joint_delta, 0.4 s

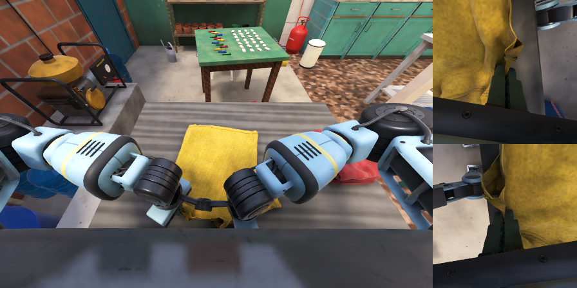R joints 109 21 -105 134 75 -82 14, 260 -61 25, -8 -2 -100, 98 18 -8, 3. L joints 108 33 -104 137 73 -84 -12, 288 118 25, -6 4 -100, -89 46 7, 3. Torso joints 390. Base. Head 0 54. Camera 193 0 503, 59 0 -81, 0 -100 0

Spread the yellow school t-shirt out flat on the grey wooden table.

R497507502504504506495512 L499496499501508494504512 B500500500 E500499
